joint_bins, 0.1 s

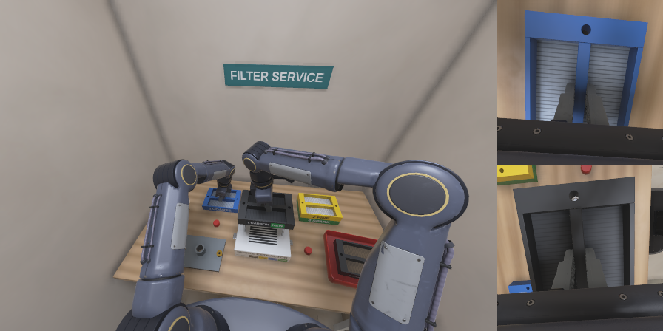R joints -21 38 26 87 -38 85 -33, 424 -15 1041, 0 -21 -98, -100 -1 0, 13. L joints 1 64 2 64 -40 60 -66, 612 234 811, 0 21 -98, 100 1 0, 13. Torso joints 516. Base. Camera 58 11 1539, 75 10 -65, 13 -99 0

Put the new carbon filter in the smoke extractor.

128 128 128 129 128 127 128 15 128 128 128 128 128 128 128 17 128 128 128 128
